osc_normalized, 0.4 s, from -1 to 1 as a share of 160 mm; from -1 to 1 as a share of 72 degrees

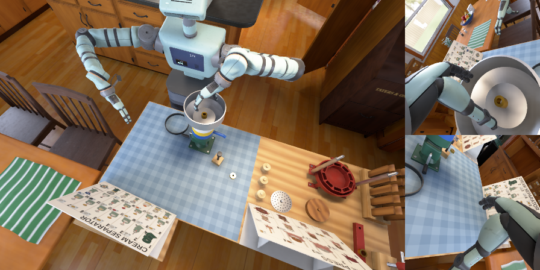R 498 -202 200, 0 0 -100, 58 81 0, 81, tips 13 -30 90, 18 108 91, 3 109 93. L 432 205 379, 1 -2 -100, -76 65 -1, 81, tips 13 10 104, 18 -87 105, 5 -86 106. Base. Camera 877 321 970, -45 -12 -88, -32 95 3

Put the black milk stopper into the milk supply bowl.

[0.000, 0.000, 0.000, 0.000, 0.000, 0.000, -0.99, 0.000, 0.000, 0.000, 0.000, 0.000, 0.000, 0.000, 0.000, 0.000, 0.119, 0.165, 0.065, 0.000, 0.001, -0.021, -0.64, 0.002, -0.077, 0.006, -0.001, 0.096, 0.007, -0.001, 0.078, 0.001, 0.000, 0.000, 0.000]
